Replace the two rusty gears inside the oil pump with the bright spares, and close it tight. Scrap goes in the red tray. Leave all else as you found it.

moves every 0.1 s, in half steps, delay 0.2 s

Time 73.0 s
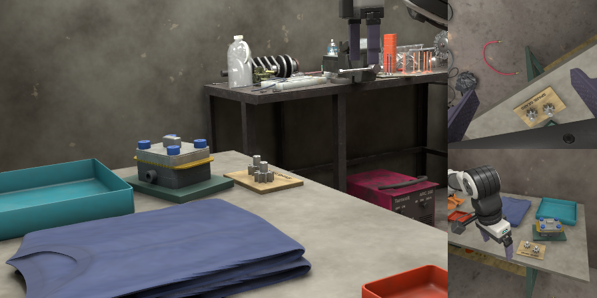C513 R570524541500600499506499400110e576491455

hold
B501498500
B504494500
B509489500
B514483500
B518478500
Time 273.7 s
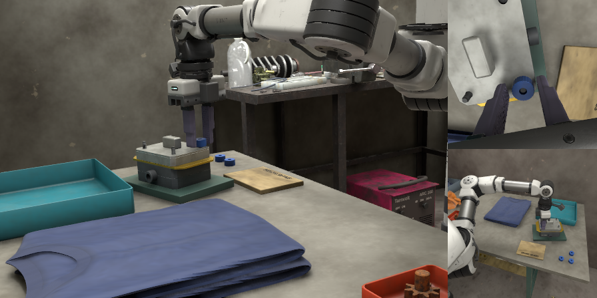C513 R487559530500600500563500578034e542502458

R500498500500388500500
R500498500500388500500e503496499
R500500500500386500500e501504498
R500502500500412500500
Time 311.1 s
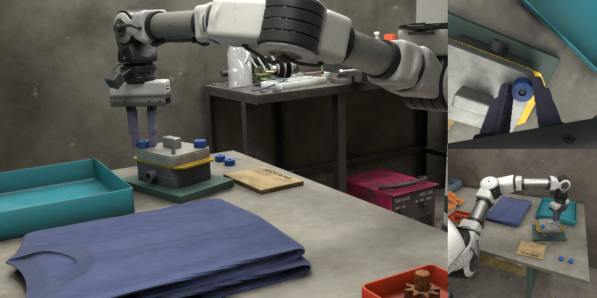C513 R458560535500600500402500519024e527503475

R501500498500546500500
R501500498500588500500
R501500498500608500500e492530495
R501500498499612502500
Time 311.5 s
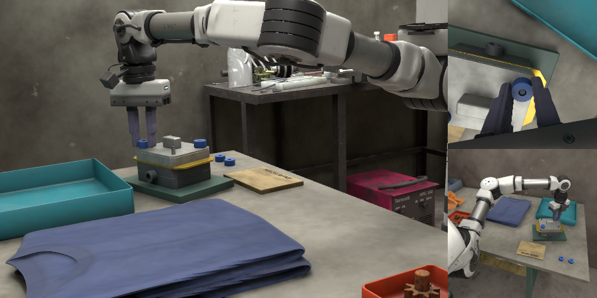C513 R458560535500600500409500541023e526504475

R501500498499612502500
R501500498499612502500
R501500498499612502500
R501500498499612502500
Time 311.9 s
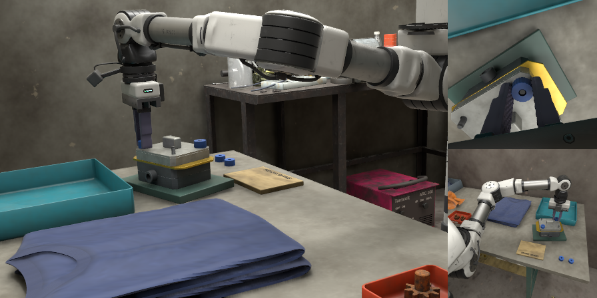C513 R458560535500600500468500595023e525509474

R501500498497614501500
R501500498497614501500
R501500498498612499500
R501500498498612499500
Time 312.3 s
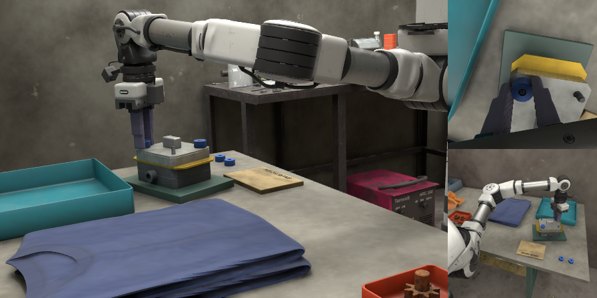C513 R458560535500600500550500587023e524512474

R501500498499612502500
R501500498499612502500
R501502498499612502500
R501502498499612502500
